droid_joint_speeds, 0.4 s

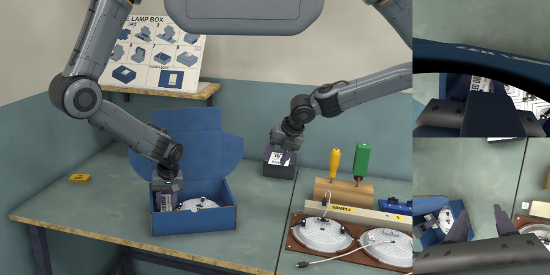R joints 7 52 -73 117 -8 -46 -92, 252 -127 181, 30 30 -90, 8 -95 -29, 50. L joints -26 25 -36 91 13 -53 46, 179 223 33, 15 10 -98, 24 -97 -6, 38. Torso joints 716. Base. Camera -891 8 687, 93 7 -36, 8 -100 1

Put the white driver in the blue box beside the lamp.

[0.00, 0.01, 0.00, 0.01, -0.01, 0.00, 0.01, 0.47, 0.04, -0.02, -0.01, -0.06, 0.00, 0.02, -0.01, 0.64, -0.002, 0.000, 0.000, 0.000]
